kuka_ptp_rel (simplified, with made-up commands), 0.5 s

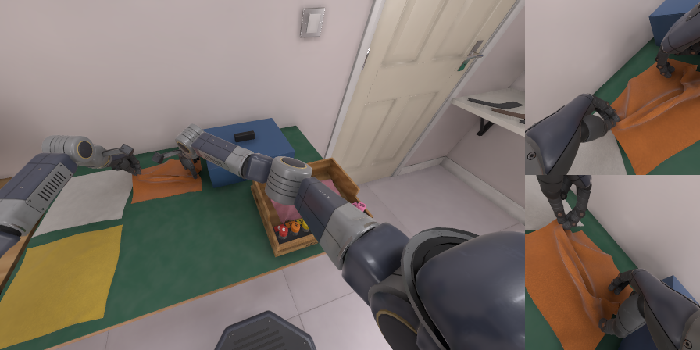R joints -11 76 -66 29 48 -54 24, 698 80 25, -1 0 -100, 95 32 0, 54, tips 15 12 125, 24 82 126, 6 81 125, -10 40 66, -21 39 60. L joints 36 78 -77 54 68 -58 8, 697 269 59, -2 -1 -100, -99 15 2, 0, tips 15 -60 120, 25 -65 125, 5 -71 124, -10 -43 56, -22 -42 51. Torso joints 451. Base. Camera 111 -23 553, 65 -21 -72, -31 -95 0

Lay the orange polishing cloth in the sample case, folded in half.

R: PTP_REL {A1 -0.26, A2 -0.57, A3 0.01, A4 -0.56, A5 -0.22, A6 0.81, A7 -0.04}
R: GRIP(54.5)
